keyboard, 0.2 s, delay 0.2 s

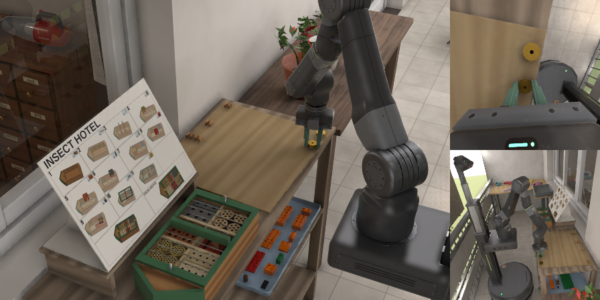R 273 1131 1636, 0 100 0, 97 0 -25, 27. Base. Camera 1995, 0 58 82, 100 0 0

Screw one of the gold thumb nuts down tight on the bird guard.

> r40 x27
